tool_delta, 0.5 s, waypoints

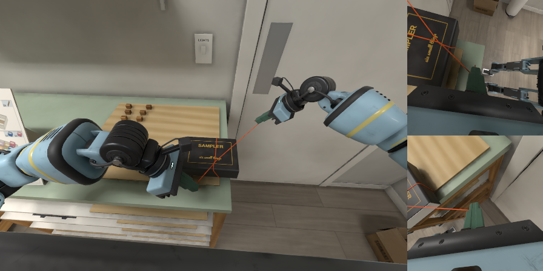R 218 398 454, -49 82 30, 52 0 86, 0. L -28 397 181, 58 81 -4, -7 0 -100, 0. Base. Head 4 47. Camera 1380, 0 73 68, 100 0 0

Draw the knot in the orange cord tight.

R493501507500500499500 L494502508500499500500 B500500500 E496500
